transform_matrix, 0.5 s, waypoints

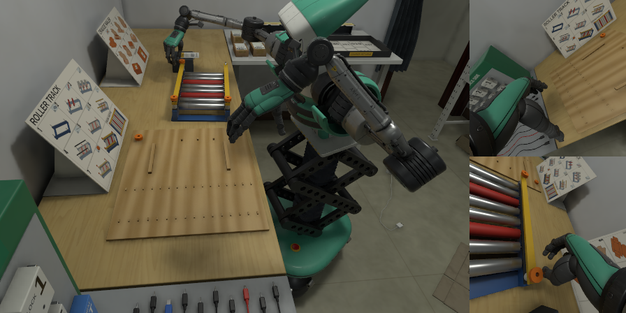R 491 -597 110, 1 -1 -100, 73 68 1, 22, tips 10 33 122, 24 70 126, 6 70 126, -10 40 66, -21 39 60. L 419 346 302, 0 0 -100, -99 17 0, 96, tips 15 12 123, 21 -106 124, 4 -106 125, -13 -107 122, -28 -104 102. Base. Camera 653 915 710, -24 -75 -62, -96 27 4
right matrix: -0.680 0.733 0.014 0.491 0.733 0.681 -0.008 -0.597 -0.015 0.005 -1.000 0.110; gripper: 0.022; thumb: 0.010 0.033 0.122; index: 0.024 0.070 0.126; middle: 0.006 0.070 0.126; ring: -0.010 0.040 0.066; little: -0.021 0.039 0.060
left matrix: -0.165 -0.986 -0.001 0.419 -0.986 0.165 0.003 0.346 -0.003 0.002 -1.000 0.302; gripper: 0.096; thumb: 0.015 0.012 0.123; index: 0.021 -0.106 0.124; middle: 0.004 -0.106 0.125; ring: -0.013 -0.107 0.122; little: -0.028 -0.104 0.102
base: 0.000 0.000 0.000

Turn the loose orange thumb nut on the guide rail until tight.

right matrix: -0.671 0.742 0.006 0.487 0.742 0.671 -0.010 -0.601 -0.011 -0.002 -1.000 0.107; gripper: 0.045; thumb: 0.015 0.015 0.125; ring: -0.010 0.040 0.065
left matrix: -0.157 -0.988 0.000 0.419 -0.988 0.157 0.008 0.344 -0.008 0.001 -1.000 0.301
